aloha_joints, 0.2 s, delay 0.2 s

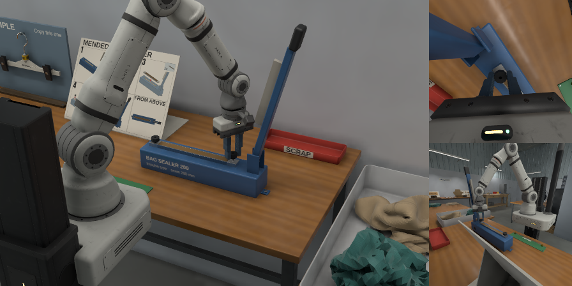R joints 27 29 118 -1 34 -85, 463 -211 910, -2 0 -100, -85 53 2, 26. Torso joints 521. Base. Camera -928 -828 1803, 78 38 -49, 43 -90 -1
[0.478, 0.502, 2.068, -0.012, 0.587, -1.482, 0.24, 0.521, 0.000, 0.000, 0.000]

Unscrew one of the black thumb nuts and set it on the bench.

[0.484, 0.372, 2.277, -0.015, 0.508, -1.485, 0.16, 0.521, 0.000, 0.000, 0.000]
